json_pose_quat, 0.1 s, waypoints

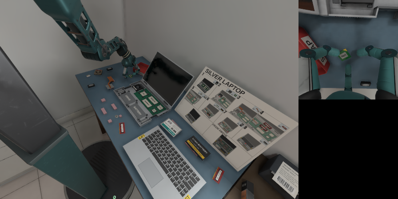R 512 85 817, 0 0 -100, -61 80 0, 48, tips 0 -32 137, 28 16 137, -28 16 136. Base. Camera -140 -401 1419, 63 29 -72, 49 -87 8
{"arm": {"position": [0.512, 0.085, 0.817], "rotation": [0.002, 0.319, -0.948, 0.001], "gripper": 0.048, "thumb": [0.000, -0.032, 0.137], "index": [0.028, 0.016, 0.137], "middle": [-0.028, 0.016, 0.136]}, "base": [0.000, 0.000, 0.000]}

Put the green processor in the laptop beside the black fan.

{"arm": {"position": [0.512, 0.085, 0.802], "rotation": [0.004, 0.323, -0.947, -0.005], "thumb": [0.000, -0.033, 0.137], "middle": [-0.028, 0.016, 0.137]}}
